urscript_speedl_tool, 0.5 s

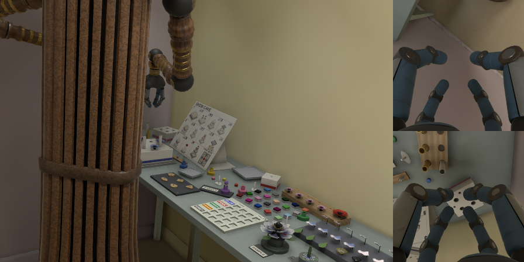R -209 481 2348, -1 99 15, 42 -13 90, 31, tips 0 -25 178, 25 0 179, 0 25 179, -25 0 179. L -659 467 2127, 0 100 0, 49 0 -87, 60, tips 0 40 179, 40 0 179, 0 -40 178, -39 0 179. Base. Camera 709, 3 25 97, 99 -10 0

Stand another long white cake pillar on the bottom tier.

speedl(in_tool([0.009, 0.002, 0.034, 0.06, -0.03, 0.01]), a=5) # right
rq_move(215) # right
set_thumb([0.000, 0.000, 0.000]) # right
set_index([0.000, 0.000, 0.000]) # right
set_middle([0.000, 0.000, 0.000]) # right
set_ring([0.000, 0.000, 0.000]) # right
speedl(in_tool([0.000, 0.000, 0.000, 0.00, 0.00, 0.00]), a=5) # left
rq_move(176) # left
set_thumb([0.000, 0.000, 0.000]) # left
set_index([0.000, 0.000, 0.000]) # left
set_middle([0.000, 0.000, 0.000]) # left
set_ring([0.000, 0.000, 0.000]) # left
set_base([0.000, 0.000, 0.000])
